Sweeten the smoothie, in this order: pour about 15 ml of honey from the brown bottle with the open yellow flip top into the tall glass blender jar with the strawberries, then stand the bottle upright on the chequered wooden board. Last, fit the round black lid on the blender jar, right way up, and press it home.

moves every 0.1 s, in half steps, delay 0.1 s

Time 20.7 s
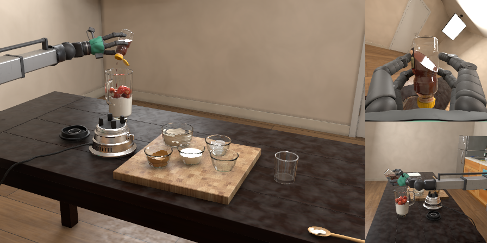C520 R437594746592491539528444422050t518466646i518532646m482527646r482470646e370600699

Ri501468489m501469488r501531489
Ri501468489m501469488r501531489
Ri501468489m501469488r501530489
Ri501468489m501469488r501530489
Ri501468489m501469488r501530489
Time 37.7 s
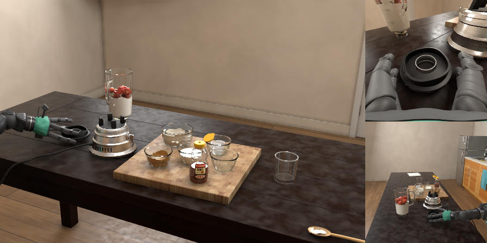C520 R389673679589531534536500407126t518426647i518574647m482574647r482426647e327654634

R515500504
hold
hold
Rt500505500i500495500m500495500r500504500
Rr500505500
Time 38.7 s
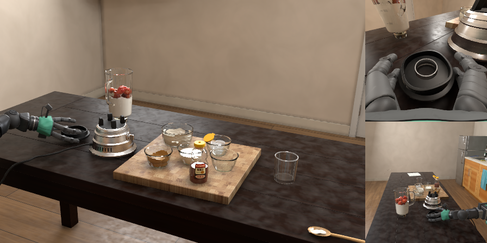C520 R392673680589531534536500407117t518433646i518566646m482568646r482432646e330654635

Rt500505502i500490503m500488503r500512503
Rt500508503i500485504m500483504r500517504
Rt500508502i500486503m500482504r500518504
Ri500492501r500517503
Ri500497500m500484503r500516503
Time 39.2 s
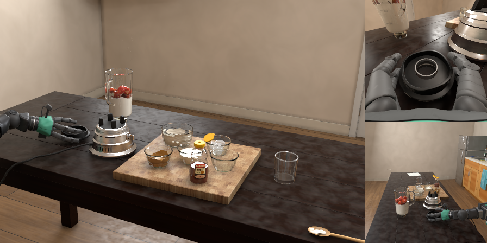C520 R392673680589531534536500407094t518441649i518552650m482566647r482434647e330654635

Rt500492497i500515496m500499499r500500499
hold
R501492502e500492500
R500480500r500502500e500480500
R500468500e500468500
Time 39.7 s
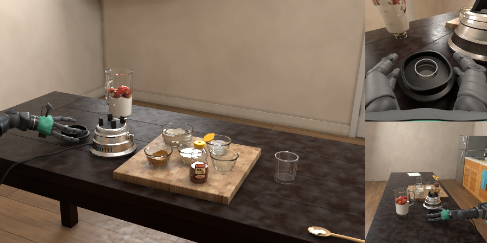C520 R392671680589531534536500407114t518434647i518564647m482567646r482432646e330653635

R500456500m500497501r500503501e499462498
R500446500r500503501e497458499
R500444500r500504501e497456499
R500450500m500496501e499458498
R500452500e499458498
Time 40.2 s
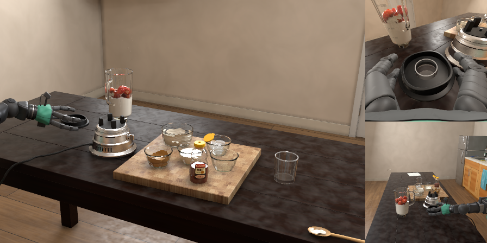C520 R392659680589529535536500407115t518434646i518565647m482567646r482433646e329642635

R500450500m500496502r500504501e499458498
R500450500m500495502r500505501e499458498
R500452500e499458498
R500452500e499458498
R500452500m500494501e499458498
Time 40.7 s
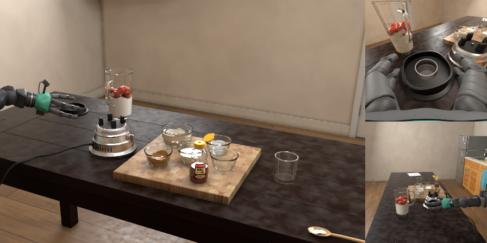C520 R392646680589529535536500407115t518434646i518565647m482567646r482433646e329630635

R500454500r500505502e500458500
R500462500e500458500
R500476500r500506502e502468499
Rm500494502
R500500500r500507502
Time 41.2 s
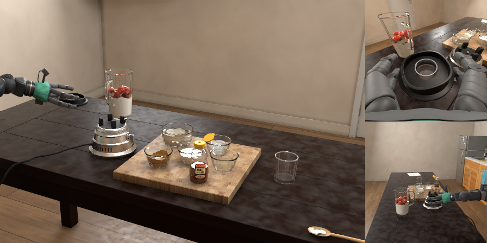C520 R392637680589531534536500407115t518434646i518565647m482567646r482433646e330618635

hold
hold
Rm500493501
R498500501491496497500r500507501
R498498504480492492500m500492501
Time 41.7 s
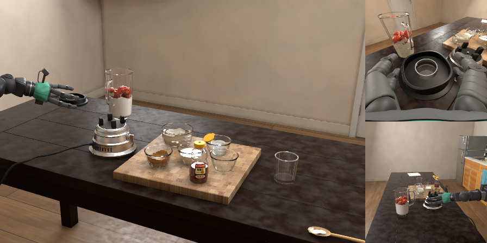C520 R392637680589531534537499407115t518434646i518565647m482567647r482433647e330618635

R499498506471488489500
R500500507461484485500r500508502
R500502510452478482500m500492502
R497500514444472478500
R497500514443468476500
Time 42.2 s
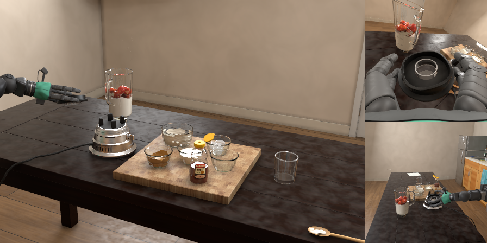C520 R392637682588531537546466418115t518434646i518565647m482566646r482433646e330618636

R500504510443468476500r500509502
R500506510443466476500
R500506510444464475500
R500506510446462474500m500492502
R501506509448462473500r500510502
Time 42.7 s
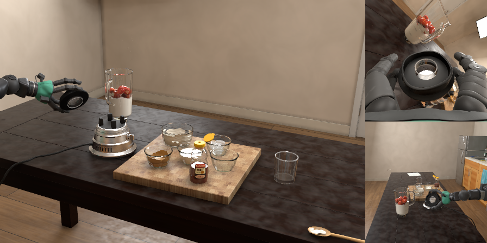C520 R391638686581533548549417473115t518434646i518565647m482566646r482433646e332618633

R503510505448462473500m500491502
R503514505448460473500
R503514505449460472500
R503514505452460472500r500510502
R503516505455460473500
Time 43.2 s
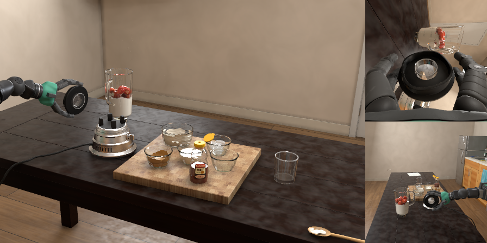C520 R392642688571538560523408532115t518434646i518565647m482566646r482433646e337618629

R504520502456462474500r500511502
R508522497456464474500r500511503
R509520499458462473500m500490503
R506522501459460475500
R504528499457460476500
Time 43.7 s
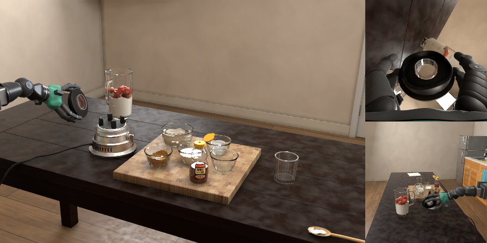C520 R393647689558547566482428567115t518434646i518565647m482567647r482434647e344618626

R507532496453458474500
R509534496453456474500r500511502
R509538496452454475500
R509538496453454477500m500489502
R508534497457456479500r500511502
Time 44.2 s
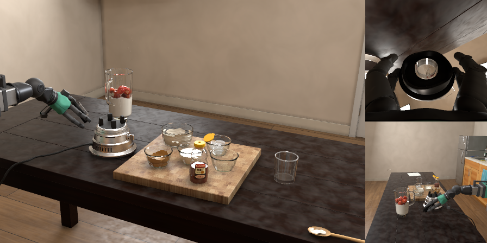C520 R395657688545563563439470573115t518434646i518565647m482567647r482434647e353618627

R507534496460462484500
R505528497468470488500
R505522497476478492500
R499522488478488500500m500488502
R493522486483496507500
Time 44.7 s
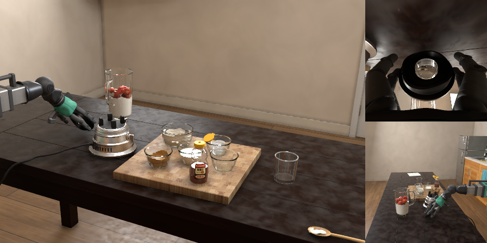C520 R396665686536577553417499556115t518434646i518565647m482567647r482434647e360618632

R487514485490500507500m500488501
R487504485
R487504480497500502500r500512502
R487506480495500503500m500488502
R489506483495500503500
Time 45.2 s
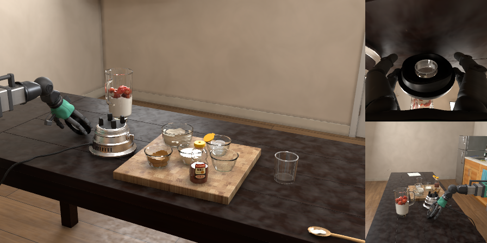C520 R393669681532582548417500555115t518434647i518565647m482567646r482434646e359618631

R491506487495500503500m500487503
R490510485492500506500
R490512485490500507500
R491514487488500508500
R491516487487500509500
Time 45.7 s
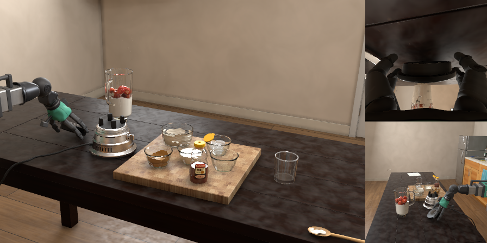C520 R390671677529585543417500555115t518434647i518565647m482567646r482434646e358618630

R493514490487500509500m500486503
R496512493488500508500m500486504
R498508497492500506500
R499504498495500503500
R500502500r500512503
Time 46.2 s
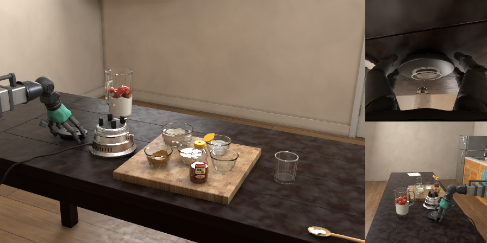C520 R388675674523591534417500555115t518434647i518565647m482566647r482434646e360618632

Rm500486503
hold
hold
R499498498m500486502
R499490498e500490500
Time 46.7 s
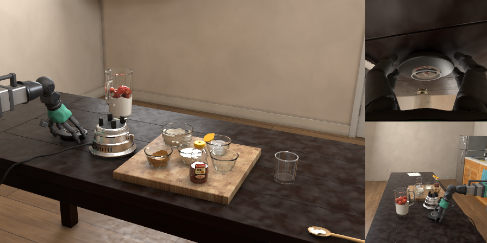C520 R388675674522592533417500555115t518434647i518565647m482566647r482434647e360618633

R500480500r500513503e501478502
R500468500e502468503
R500458500r500514503e500460500
R500450500e499456498
R500444500r500515503e497456495
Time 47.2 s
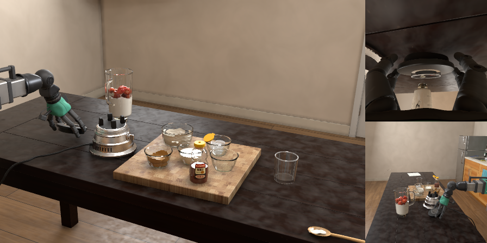C520 R388667674522592533417500555115t518434647i518565647m482565647r482433646e360612633

R500444500m500487502e497458495
R500448500e500458500
R500448500e500458500
R500448500r500515502e500458500
R500448500r500516502e500458500
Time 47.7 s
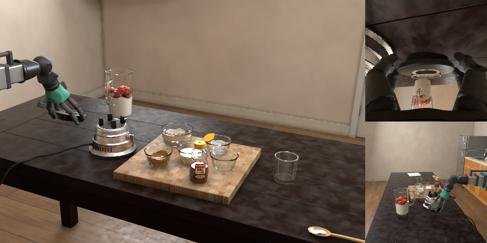C520 R388654674523591534417500555115t518434647i518565647m482566647r482433647e360599632

R500450500e500458500
R500448500e499458498
R500448500e500458500
R500448500e499458498
R500448500e499458498
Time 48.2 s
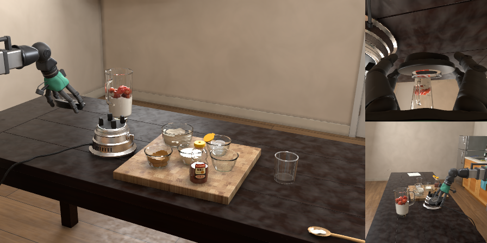C520 R388641674523591534417500555115t518434647i518565647m482567646r482434646e360586632

R500448500e500458500
R500446500m500485503r500514503e499458498
R500448500e499458498
R499450498e501458502
R500458500e503458505
